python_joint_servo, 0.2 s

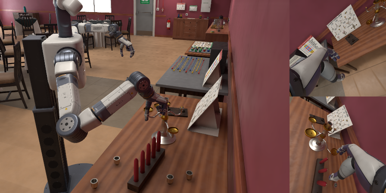R joints 4 56 17 116 72 -85 -10, 461 -396 269, 1 0 -100, 89 45 1, 83, tips 15 -3 125, 24 96 126, 7 95 126, -10 40 66, -21 39 59. L joints 39 104 -32 120 106 -54 -4, 429 400 373, 0 0 -100, -91 42 0, 55, tips 15 -12 125, 24 -82 125, 6 -82 126, -10 -40 66, -21 -39 59. Torso joints 719. Base. Camera 223 -1291 769, 19 90 -40, 98 -20 2
right.servo_j([0.063, 0.970, 0.302, 2.026, 1.250, -1.480, -0.183])
right.gripper.move(0.083)
right.move_thumb(0.015, -0.003, 0.125)
right.move_index(0.024, 0.096, 0.126)
right.move_middle(0.007, 0.095, 0.126)
right.move_ring(-0.010, 0.040, 0.066)
right.move_little(-0.021, 0.039, 0.059)
left.servo_j([0.683, 1.822, -0.566, 2.092, 1.851, -0.942, -0.078])
left.gripper.move(0.055)
left.move_thumb(0.015, -0.012, 0.125)
left.move_index(0.024, -0.082, 0.125)
left.move_middle(0.006, -0.082, 0.126)
left.move_ring(-0.010, -0.040, 0.066)
left.move_little(-0.021, -0.039, 0.059)
torso.move(0.719)
base.move(0.000, 0.000, 0.000)

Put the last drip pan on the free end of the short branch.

right.servo_j([-0.083, 0.940, 0.473, 1.957, 1.263, -1.476, -0.311])
right.move_thumb(0.015, -0.002, 0.125)
right.move_middle(0.007, 0.096, 0.126)
left.servo_j([0.682, 1.821, -0.567, 2.093, 1.848, -0.942, -0.076])
left.move_little(-0.022, -0.039, 0.059)
torso.move(0.720)
